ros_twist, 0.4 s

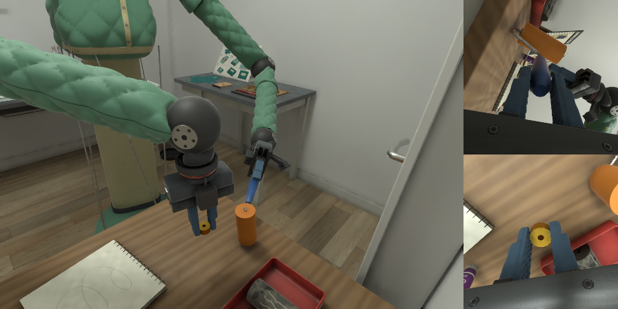R 901 48 115, 0 6 -100, 2 100 6, 22. L 768 252 76, 77 -62 -12, 22 7 97, 23. Base. Camera 1246 -83 472, -77 42 -48, 46 89 3

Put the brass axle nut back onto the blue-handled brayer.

right_twist: {linear: {x: -0.024, y: 0.184, z: 0.079}, angular: {x: 0.14, y: -0.09, z: 1.09}}
right_gripper: {position: 0.000}
left_twist: {linear: {x: 0.000, y: 0.001, z: 0.000}, angular: {x: 0.00, y: 0.00, z: 0.00}}
left_gripper: {position: 0.014}
cmd_vel: {linear: {x: 0.000, y: 0.000}, angular: {z: 0.000}}
